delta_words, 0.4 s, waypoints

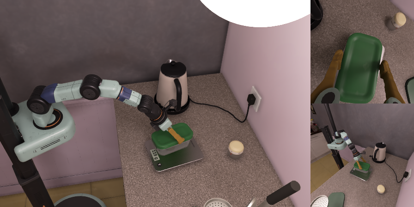R 78 979 837, 52 85 12, 41 -12 -90, 96. Camera 1080, 0 70 72, 100 0 0

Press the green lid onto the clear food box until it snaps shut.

R right 3 down 3 near 4 tipaway 4 tipleft 2 close 14
